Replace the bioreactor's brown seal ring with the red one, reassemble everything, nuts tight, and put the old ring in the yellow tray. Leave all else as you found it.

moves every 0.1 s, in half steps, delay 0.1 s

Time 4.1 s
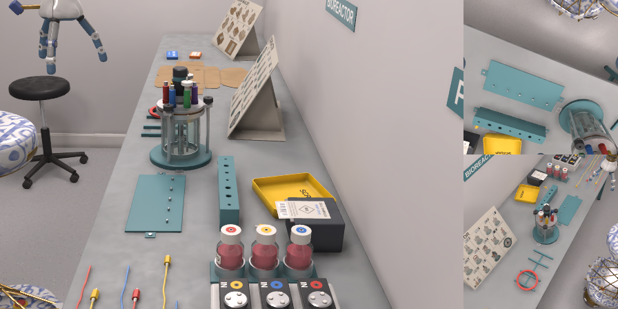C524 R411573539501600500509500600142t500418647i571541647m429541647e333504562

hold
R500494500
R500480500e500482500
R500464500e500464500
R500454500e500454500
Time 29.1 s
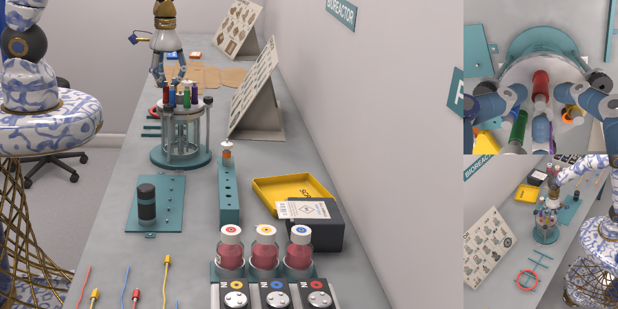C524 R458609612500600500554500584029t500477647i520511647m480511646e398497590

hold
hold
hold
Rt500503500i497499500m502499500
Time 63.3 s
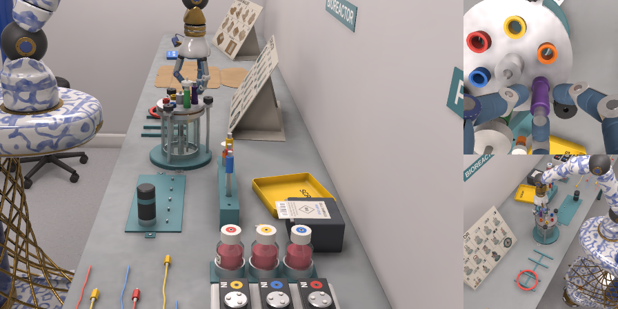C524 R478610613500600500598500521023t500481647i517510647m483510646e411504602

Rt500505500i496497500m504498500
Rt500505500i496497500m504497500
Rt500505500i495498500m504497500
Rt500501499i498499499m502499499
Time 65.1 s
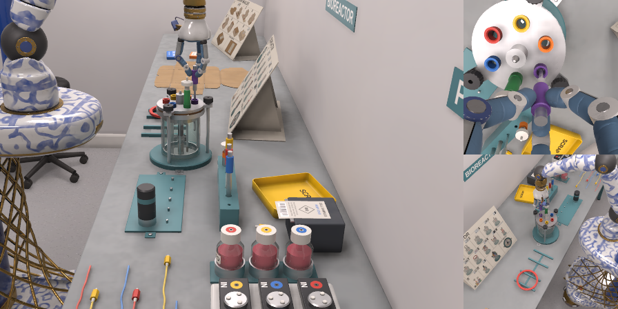C524 R478593613501600500598499521012t500487646i512507646m487508646e403499598

R500394500t500515491i481489487m519489487
R502398497500498500500
R508416479500488500500t500515492i481489488
R516440458501478503500
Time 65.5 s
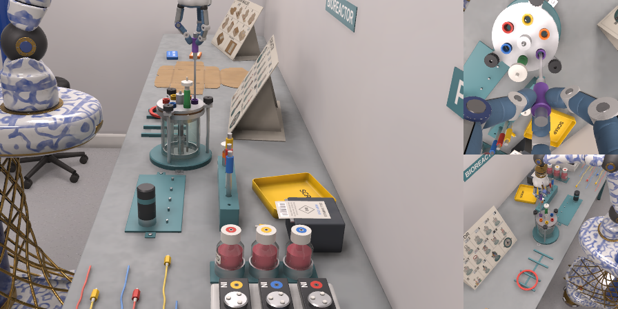C524 R478571613501600500597499523011t500487646i512506646m488507646e399497596

R528470430501470503500
R535498411499468502500
R537518403500466500500
R539528404500464500500
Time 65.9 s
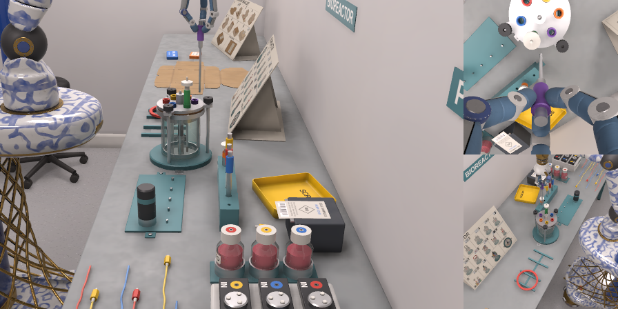C524 R484566597500600500590500544011t500487646i512506646m488507646e404499592

R539538407500464500500
R541544408498466499500
R539546412498466499500
R540550414500464500500
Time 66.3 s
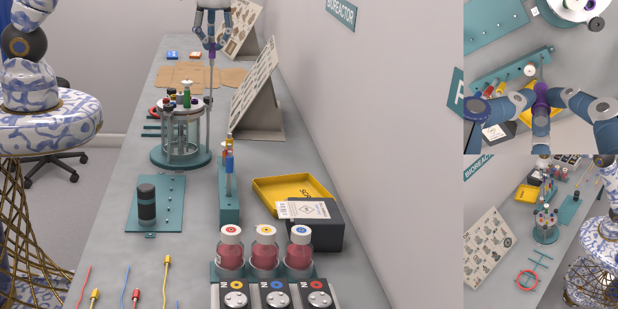C524 R493574577500600500576500565011t500487646i512506646m488507646e415504586

R538558420500464500500e551536473
R536568428499466497500
R526580448499466497500
R517586468498470499500
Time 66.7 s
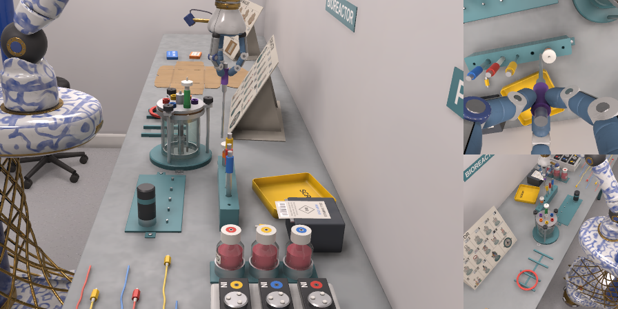C524 R502588561500600501556500583011t500487646i512506646m488507646e425512580

R508574486498480499500
R502554497
R499528502
Rt500513493i484491490m516490490
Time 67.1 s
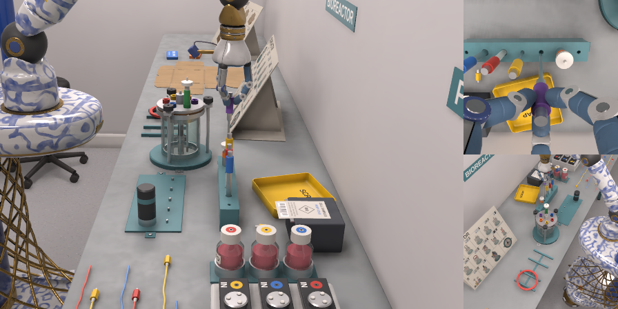C524 R503602558500600500546500589011t500487646i512506646m488507646e428515579

Rt500510495i487492492m513492492
hold
hold
Rt500511495
R500502500
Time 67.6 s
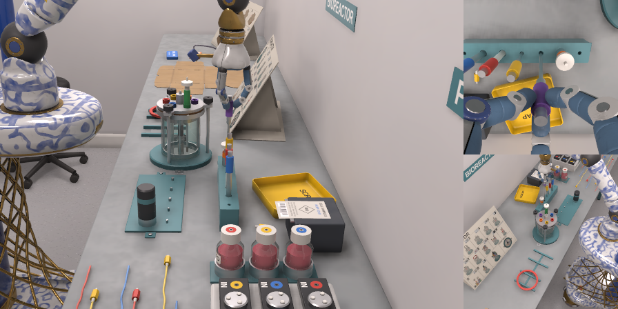C524 R503602558500600500546500589012t500486646i512506646m487507646e428515579

R500506500
R500508500
R500508500
R500510500
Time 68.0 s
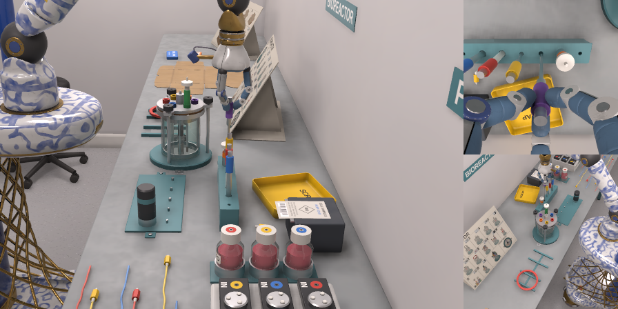C524 R503604558500600500546500589012t500486646i512506646m487507646e429516579

R500510500
R500510500
R500510500
R500508500
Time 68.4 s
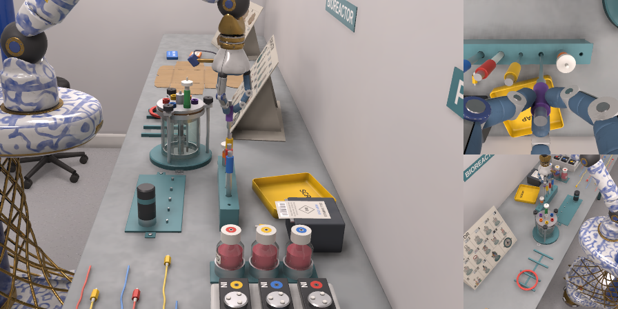C524 R503606558500600500546500589012t500486646i512506646m487507646e429516579

hold
hold
hold
R500516500
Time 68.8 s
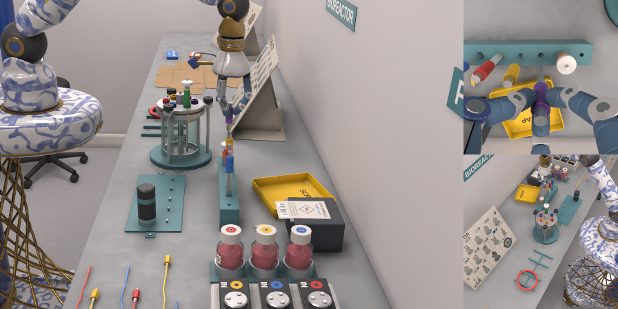C524 R503607558500600500546500589012t500486646i512506646m487507646e429516579

R500536500
R500548500
R498548499
R498538499
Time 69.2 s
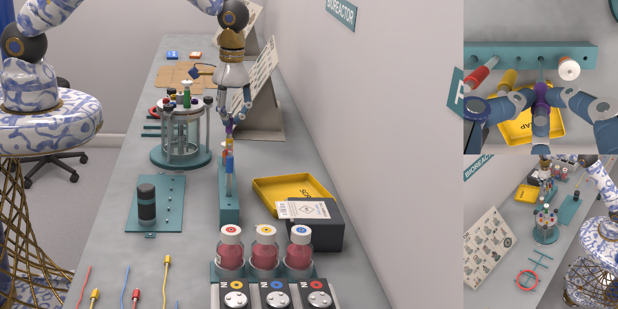C524 R503616558500600500546500589012t500486646i512506646m487507646e432519578

R500526500
hold
hold
hold
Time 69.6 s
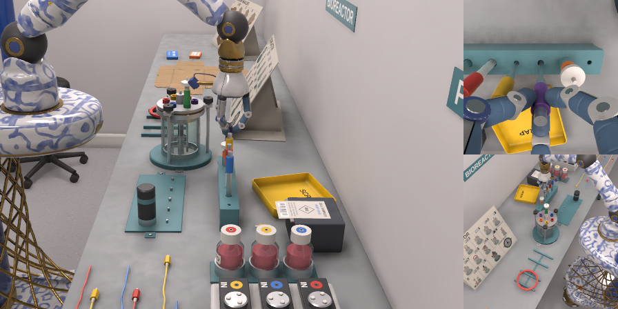C524 R503619558500600500546500589013t500486647i513507647m487508646e433520578

R500500500t500509496i490494495m510494495
Rt500503499i497498499m503498499
Rt500499500i501500500m499500500
Rt500499500i501501500m499501500
Rt500498499i501501499m499501499
Rt500498500i502501500m498501500
Rt500494500i505503500m495503500
Rt500494500i506504500m495503500
Rt500495500
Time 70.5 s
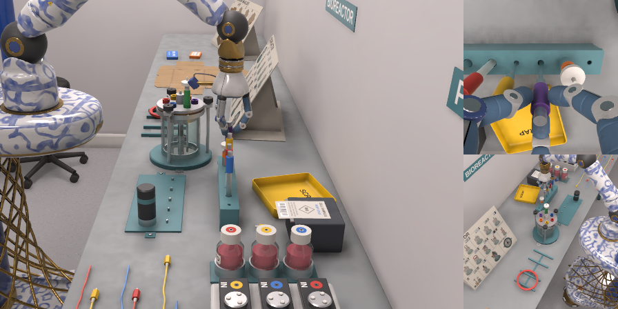C524 R503619558500600500546500589023t500481647i516509646m483510646e433520578

Rm498501500
hold
hold
hold
